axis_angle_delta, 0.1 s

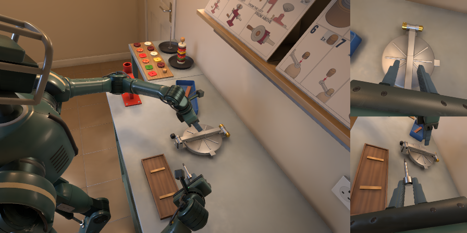R 513 -110 130, 27 81 -52, 80 12 59, 19. L 624 161 111, 53 3 -85, 4 -100 -1, 41. Base. Camera 311 -555 841, 21 72 -66, 97 -24 5

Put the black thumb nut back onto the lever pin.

right position: 0.0 0.0 0.0; gripper: 0.0
left position: -0.9 0.6 0.1; rotation: 0.06 0.30 -0.95 8.9
base: 0.0 0.0 0.0
